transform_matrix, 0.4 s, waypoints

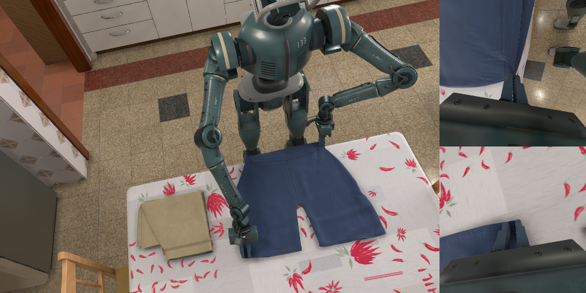R 667 -315 18, 57 -8 -82, -14 -99 0, 14. L 265 153 30, 29 -7 -95, -94 18 -30, 3. Base. Camera 997 -340 1404, -52 2 -85, 22 97 -11
right matrix: 0.811 -0.141 0.568 0.667 -0.115 -0.990 -0.080 -0.315 0.574 0.000 -0.819 0.018; gripper: 0.014
left matrix: -0.193 -0.936 0.294 0.265 -0.981 0.179 -0.075 0.153 0.018 -0.303 -0.953 0.030; gripper: 0.003
base: 0.000 0.000 0.000

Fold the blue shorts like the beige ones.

right matrix: 0.811 -0.141 0.568 0.669 -0.115 -0.990 -0.082 -0.328 0.573 0.001 -0.819 0.017
left matrix: -0.194 -0.936 0.292 0.265 -0.981 0.180 -0.075 0.153 0.017 -0.301 -0.953 0.030; gripper: 0.006
